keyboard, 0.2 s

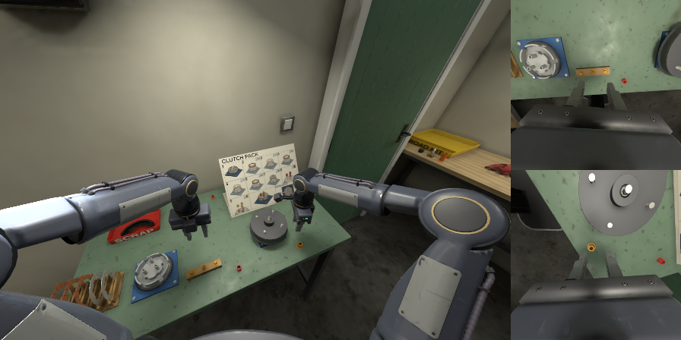R 163 570 415, 0 100 0, -5 0 100, 34. L -193 511 330, 0 100 1, 97 0 23, 41. Base. Camera 704, 0 59 81, 100 0 0

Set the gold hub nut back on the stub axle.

R> d19 f36 s9 q19
